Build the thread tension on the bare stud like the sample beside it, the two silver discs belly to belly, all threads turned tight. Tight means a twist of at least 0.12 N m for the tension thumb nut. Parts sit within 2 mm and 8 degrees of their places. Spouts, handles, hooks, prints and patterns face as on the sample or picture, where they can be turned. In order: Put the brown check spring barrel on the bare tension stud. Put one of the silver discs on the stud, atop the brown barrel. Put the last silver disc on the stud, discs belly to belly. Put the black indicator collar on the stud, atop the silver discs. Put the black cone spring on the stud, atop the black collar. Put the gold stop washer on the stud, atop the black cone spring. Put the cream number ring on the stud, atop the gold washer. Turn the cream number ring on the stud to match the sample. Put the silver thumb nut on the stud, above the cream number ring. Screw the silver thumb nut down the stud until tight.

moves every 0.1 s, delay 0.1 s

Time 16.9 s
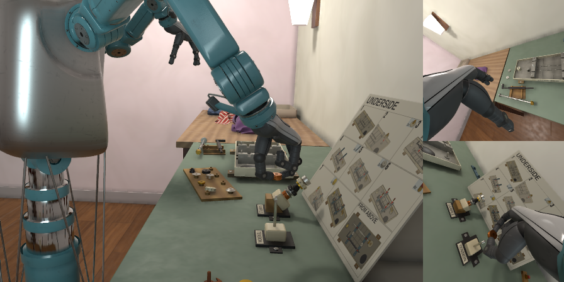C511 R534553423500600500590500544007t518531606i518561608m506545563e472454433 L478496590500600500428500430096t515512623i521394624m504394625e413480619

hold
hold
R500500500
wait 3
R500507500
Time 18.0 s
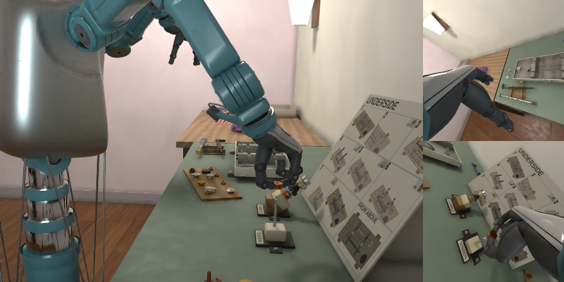C511 R535558422500600500590500544007t518531606i518561608m506545563e473458433 L478496590500600500428500430096t515512623i521394624m504394625e413480619

R500506500
R500504500
R500504500
R500506500
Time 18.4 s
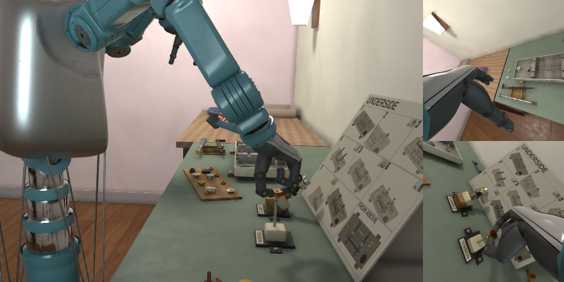C511 R535562422500600500590500544007t518531606i518561608m506545563e474460433 L478496590500600500428500430096t515512623i521394624m504394625e413480619

R500509500
R500512500
R500515500
R500516500
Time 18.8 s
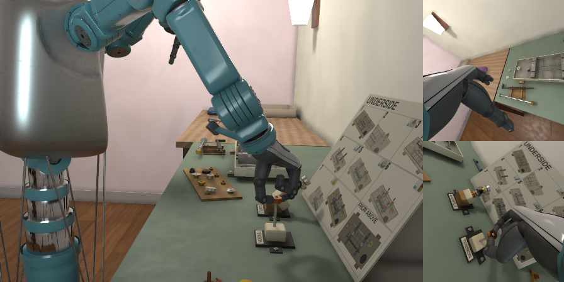C511 R534565422500600500590500544007t518531606i518561608m506545563e475463433 L478496590500600500428500430096t515512623i521394624m504394625e413480619

R500517500
R500516500
R500516500
R500513500
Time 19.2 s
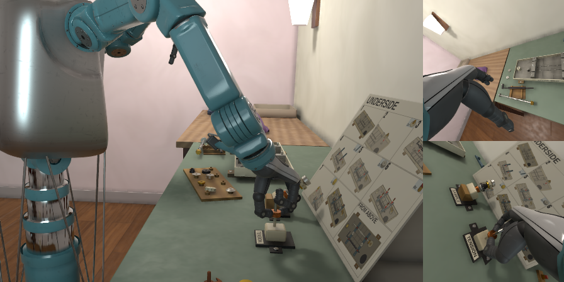C511 R534572422500600500590500544007t518531606i518561608m506545563e477469433 L478496590500600500428500430096t515512623i521394624m504394625e413480619

R500510500
R500507500
R500504500t499503499i500495498
Rt500501499i500498499
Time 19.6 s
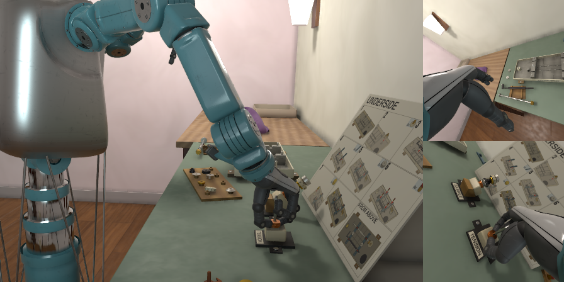C511 R534577422500600500590500544007t518531606i518561608m506545563e479473434 L478496590500600500428500430096t515512623i521394624m504394625e413480619

Rt500499500i500501500
Rt500498500
Rt500498500i500502500
Rt500497500i500503500
